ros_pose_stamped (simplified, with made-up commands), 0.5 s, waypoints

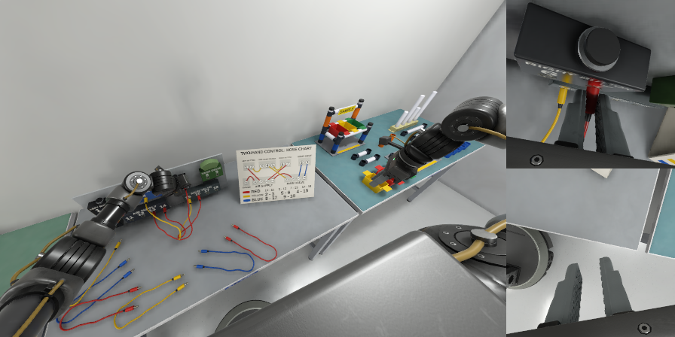R 325 -584 343, 22 12 -97, 48 -88 0, 20. L 703 94 173, 51 -18 -84, 7 -97 25, 12. Base. Head -21 46. Camera 119 -30 812, 65 -25 -71, -37 -93 0
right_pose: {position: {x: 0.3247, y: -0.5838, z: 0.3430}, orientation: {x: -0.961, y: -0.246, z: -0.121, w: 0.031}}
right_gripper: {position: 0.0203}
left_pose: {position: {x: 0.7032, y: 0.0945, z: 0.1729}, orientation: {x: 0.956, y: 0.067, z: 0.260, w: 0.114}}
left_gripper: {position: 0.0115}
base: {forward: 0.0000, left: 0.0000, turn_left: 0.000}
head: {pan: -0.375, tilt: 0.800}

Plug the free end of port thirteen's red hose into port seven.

right_pose: {position: {x: 0.3292, y: -0.5835, z: 0.3414}, orientation: {x: -0.961, y: -0.246, z: -0.119, w: 0.032}}
left_pose: {position: {x: 0.7007, y: 0.0945, z: 0.1727}, orientation: {x: 0.956, y: 0.070, z: 0.261, w: 0.117}}
left_gripper: {position: 0.0000}
base: {forward: 0.0007, left: 0.0000, turn_left: -0.001}
